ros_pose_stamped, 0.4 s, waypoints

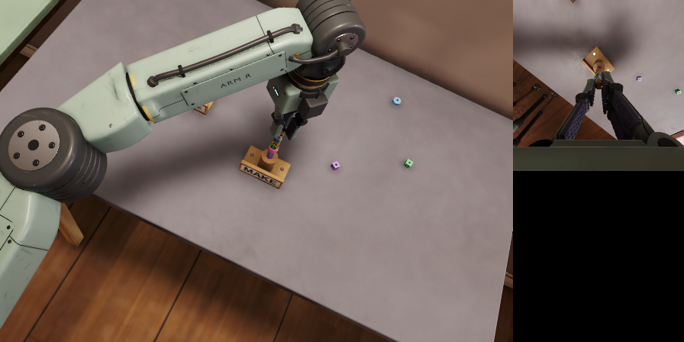R 704 -440 168, 0 0 -100, 43 -90 0, 10. Camera 310 -287 818, 42 -15 -89, 2 -98 17
pose: {position: {x: 0.7038, y: -0.4398, z: 0.1684}, orientation: {x: -0.975, y: -0.221, z: 0.001, w: 0.002}}
gripper: {position: 0.0104}

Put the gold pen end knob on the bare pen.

pose: {position: {x: 0.7039, y: -0.4403, z: 0.1676}, orientation: {x: -0.976, y: 0.217, z: 0.001, w: 0.000}}
gripper: {position: 0.0087}
